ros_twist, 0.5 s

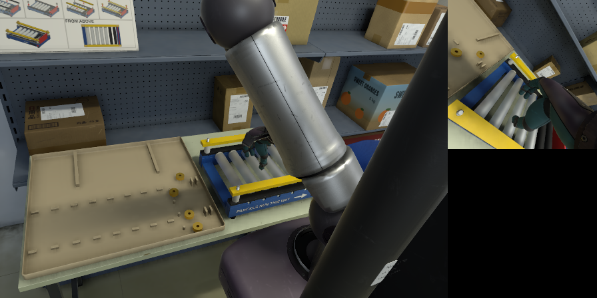R 449 -83 144, 2 -16 -99, 100 9 0, 49, tips 15 17 125, 24 82 126, 6 79 125, -10 40 66, -21 39 60. Base. Camera -157 358 710, 71 -38 -59, -39 -91 13

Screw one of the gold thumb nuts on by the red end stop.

twist: {linear: {x: 0.127, y: 0.193, z: -0.038}, angular: {x: 0.16, y: 0.04, z: 0.17}}
gripper: {position: 0.030}
thumb: {thumb_x: 0.001, thumb_y: 0.007, thumb_z: -0.001}
index: {index_x: 0.001, index_y: -0.013, index_z: -0.001}
middle: {middle_x: 0.000, middle_y: -0.009, middle_z: -0.001}
ring: {ring_x: 0.002, ring_y: 0.000, ring_z: -0.002}
little: {little_x: 0.000, little_y: 0.000, little_z: 0.000}
cmd_vel: {linear: {x: 0.000, y: 0.000}, angular: {z: 0.000}}
